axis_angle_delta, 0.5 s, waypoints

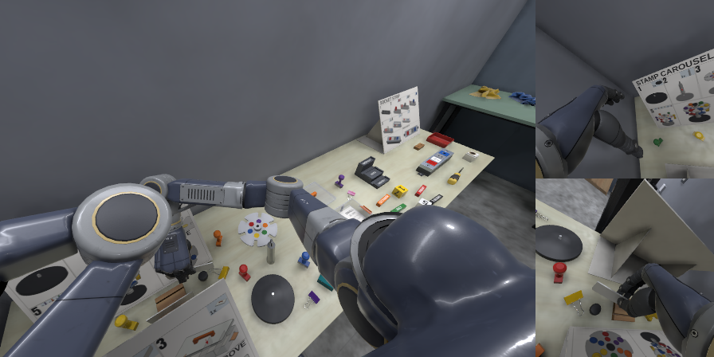R 404 2 127, 0 1 -100, -95 30 1, 0, tips 15 39 124, 24 51 125, 5 51 125, -9 40 58, -21 39 53. L 434 319 374, 0 0 -100, -94 -34 0, 96, tips 15 12 123, 21 -106 124, 4 -106 125, -13 -107 122, -28 -104 102. Base. Camera 103 -47 668, 60 -42 -68, -57 -82 0

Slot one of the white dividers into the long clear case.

right position: -2.7 -11.6 4.0; rotation: 0.01 0.04 -1.00 24.8; gripper: 0.0; thumb: 0.2 1.5 -0.6; index: -0.2 -0.8 -0.3; middle: 0.0 -0.7 -0.4; ring: -0.1 0.1 -0.1; little: 0.0 0.1 -0.1
left position: 0.0 0.0 0.0; rotation: 0.96 -0.18 0.21 0.1
base: 0.0 0.0 0.0
